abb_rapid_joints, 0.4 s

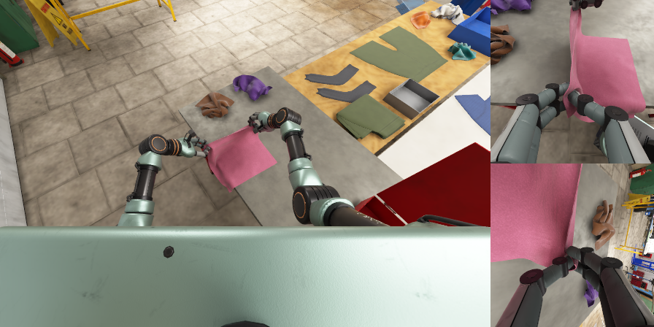R joints 25 -10 63 24 -56 -50, 665 -34 967, 50 50 -71, 51 49 71, 0, tips 0 -3 145, 12 1 145, -12 4 148. L joints 3 11 93 49 -69 29, 530 165 966, 41 -58 -70, -82 -57 -1, 0, tips 0 2 142, 12 -7 146, -12 -5 144. Torso joints 896. Base. Head 0 63. Camera 118 1 1637, 45 0 -89, 0 -100 0
T_ROB_R: MoveAbsJ [25.1,-10.1,63.0,24.4,-55.8,-50.3], vmax, fine, tool0;
T_ROB_R: g_MoveTo 0.0;
T_ROB_R: Set_thumb [0.0,-3.0,145.3];
T_ROB_R: Set_index [11.5,0.6,144.9];
T_ROB_R: Set_middle [-11.5,4.2,147.7];
T_ROB_L: MoveAbsJ [2.6,10.9,92.7,49.3,-69.3,29.1], vmax, fine, tool0;
T_ROB_L: g_MoveTo 0.0;
T_ROB_L: Set_thumb [0.0,2.4,141.9];
T_ROB_L: Set_index [11.5,-7.1,145.9];
T_ROB_L: Set_middle [-11.5,-5.1,144.1];
Set_torso [896.2];
Set_base [0.0,0.0,0.0];
Set_head [0.0,63.1];

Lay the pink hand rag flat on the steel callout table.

T_ROB_R: MoveAbsJ [19.2,-8.7,72.2,25.7,-59.3,-49.5], vmax, fine, tool0;
T_ROB_R: Set_thumb [0.0,22.3,129.3];
T_ROB_R: Set_index [11.5,-16.2,135.9];
T_ROB_R: Set_middle [-11.5,-18.3,134.7];
T_ROB_L: MoveAbsJ [-2.2,9.7,97.8,48.8,-68.1,27.1], vmax, fine, tool0;
T_ROB_L: Set_thumb [0.0,-13.4,132.4];
T_ROB_L: Set_index [11.5,8.9,137.3];
T_ROB_L: Set_middle [-11.5,9.0,137.3];
Set_base [0.0,0.1,0.0];
Set_head [-0.1,63.0];
